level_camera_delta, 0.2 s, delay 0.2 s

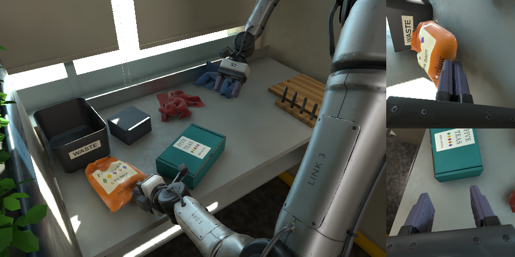R 119 493 809, -37 70 -61, -85 0 53, 56. L -142 619 478, -64 48 60, 35 88 -33, 2. Camera 683, 0 64 77, 100 -1 0

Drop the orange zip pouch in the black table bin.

R499500499 L488413505505503506499
